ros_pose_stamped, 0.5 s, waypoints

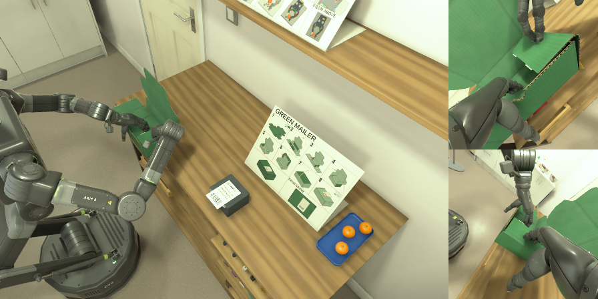R 504 -164 908, 1 10 -100, 1 100 10, 96, tips 15 -12 123, 21 103 125, 4 108 124, -13 107 121, -28 105 102. L 460 24 834, 5 -1 -100, -97 22 -5, 96, tips 15 12 123, 21 -104 125, 4 -107 125, -12 -106 121, -28 -103 103. Base. Camera 204 -1021 1932, 38 51 -78, 80 -60 0
right_pose: {position: {x: 0.5044, y: -0.1639, z: 0.9076}, orientation: {x: 0.007, y: 0.999, z: 0.048, w: 0.003}}
right_gripper: {position: 0.0960}
right_thumb: {thumb_x: 0.0155, thumb_y: -0.0124, thumb_z: 0.1230}
right_index: {index_x: 0.0211, index_y: 0.1035, index_z: 0.1250}
right_middle: {middle_x: 0.0044, middle_y: 0.1082, middle_z: 0.1240}
right_ring: {ring_x: -0.0129, ring_y: 0.1065, ring_z: 0.1214}
right_little: {little_x: -0.0283, little_y: 0.1045, little_z: 0.1021}
left_pose: {position: {x: 0.4602, y: 0.0239, z: 0.8336}, orientation: {x: -0.625, y: 0.780, z: -0.018, w: 0.017}}
left_gripper: {position: 0.0960}
left_thumb: {thumb_x: 0.0154, thumb_y: 0.0123, thumb_z: 0.1229}
left_index: {index_x: 0.0206, index_y: -0.1040, index_z: 0.1248}
left_middle: {middle_x: 0.0044, middle_y: -0.1070, middle_z: 0.1250}
left_ring: {ring_x: -0.0125, ring_y: -0.1065, ring_z: 0.1213}
left_little: {little_x: -0.0277, little_y: -0.1029, little_z: 0.1030}
base: {forward: 0.0000, left: 0.0000, turn_left: 0.000}

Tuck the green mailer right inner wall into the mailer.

right_pose: {position: {x: 0.5081, y: -0.1625, z: 0.8898}, orientation: {x: 0.009, y: 1.000, z: 0.027, w: -0.001}}
right_gripper: {position: 0.0844}
right_thumb: {thumb_x: 0.0153, thumb_y: -0.0127, thumb_z: 0.1229}
right_index: {index_x: 0.0205, index_y: 0.1035, index_z: 0.1250}
right_middle: {middle_x: 0.0044, middle_y: 0.0922, middle_z: 0.1270}
right_ring: {ring_x: -0.0130, ring_y: 0.1066, ring_z: 0.1213}
right_little: {little_x: -0.0282, little_y: 0.1047, little_z: 0.1024}
left_pose: {position: {x: 0.4577, y: 0.0258, z: 0.8230}, orientation: {x: -0.626, y: 0.780, z: 0.002, w: 0.002}}
left_thumb: {thumb_x: 0.0156, thumb_y: 0.0122, thumb_z: 0.1230}
left_index: {index_x: 0.0207, index_y: -0.1060, index_z: 0.1247}
left_middle: {middle_x: 0.0034, middle_y: -0.0990, middle_z: 0.1280}
left_ring: {ring_x: -0.0124, ring_y: -0.1064, ring_z: 0.1215}
left_little: {little_x: -0.0280, little_y: -0.1034, little_z: 0.1027}
base: {forward: -0.0001, left: -0.0002, turn_left: -0.001}
